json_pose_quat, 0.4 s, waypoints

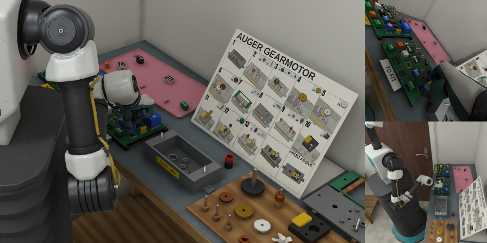R 296 -289 51, 1 -1 -100, 96 -29 1, 5, tips 15 31 125, 16 60 126, 7 44 69, -10 41 61, -21 40 56. Base. Camera -1056 -419 1039, 81 0 -58, 4 -100 6
{"arm": {"position": [0.296, -0.289, 0.051], "rotation": [0.008, 0.802, 0.597, 0.000], "gripper": 0.005, "thumb": [0.015, 0.031, 0.125], "index": [0.016, 0.060, 0.126], "middle": [0.007, 0.044, 0.069], "ring": [-0.010, 0.041, 0.061], "little": [-0.021, 0.040, 0.056]}, "base": [0.000, 0.000, 0.000]}

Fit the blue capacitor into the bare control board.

{"arm": {"position": [0.296, -0.289, 0.044], "rotation": [0.007, 0.802, 0.597, 0.000], "gripper": 0.000, "thumb": [0.016, 0.037, 0.124], "index": [0.017, 0.054, 0.125], "middle": [0.007, 0.044, 0.070]}}
